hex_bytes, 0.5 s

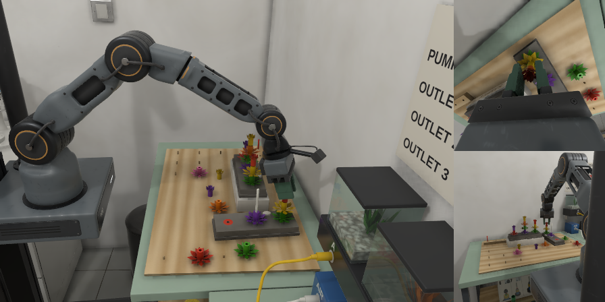R 166 490 753, 30 95 -10, -31 0 -95, 23. Base. Camera 613, 1 45 89, 100 -3 0

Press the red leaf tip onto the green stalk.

80C7FF7D680380E8029DF800800800
